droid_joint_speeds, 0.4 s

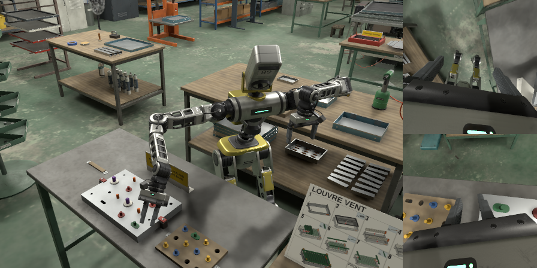R joints 35 91 -48 84 -121 44 51, 452 -667 99, 52 -45 -73, -65 -76 0, 34. L joints 124 18 -95 89 122 -97 71, 402 34 312, 0 0 -100, 0 -100 0, 110. Torso joints 404. Base. Camera 1430 -791 1051, -82 29 -50, 34 94 0

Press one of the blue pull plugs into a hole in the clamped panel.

[0.66, -0.82, -0.04, -0.45, -0.31, 0.68, -0.25, 0.69, 0.00, 0.00, 0.00, 0.00, 0.00, 0.00, 0.00, 0.00, -0.001, 0.000, 0.000, 0.000]
